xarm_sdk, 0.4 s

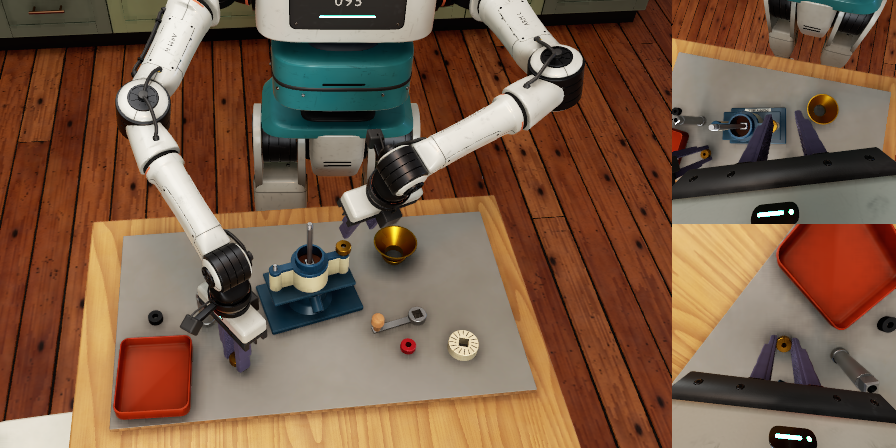R 580 -202 28, 0 0 -100, -77 -63 0, 26. L 407 17 182, -37 -18 -91, -42 91 -1, 40. Base. Camera 1342 -95 1254, -66 5 -75, 4 100 3
right.set_servo_cartesian([580.2, -201.5, 28.3, 179.9, -0.1, -50.7])
right.set_gripper_position(172)
left.set_servo_cartesian([406.7, 17.3, 182.5, -179.4, -24.6, -155.1])
left.set_gripper_position(269)
base.move(0.0, 0.0, 0.0)

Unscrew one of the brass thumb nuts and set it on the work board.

right.set_servo_cartesian([579.9, -201.9, 26.1, 179.9, -0.1, -50.6])
right.set_gripper_position(1)
left.set_servo_cartesian([413.7, 9.1, 180.7, -180.1, -13.7, -191.8])
